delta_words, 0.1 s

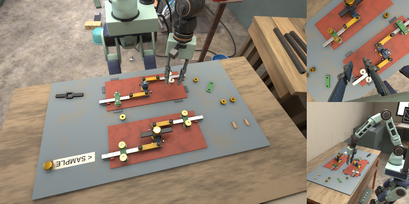R 98 500 421, -4 99 -16, -98 -1 18, 39. Base. Camera 615, 2 85 52, 100 -2 0

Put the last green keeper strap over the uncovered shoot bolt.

R right 66 down 5 away 13 tipaway 3 cw 6 tipright 2 B500500500
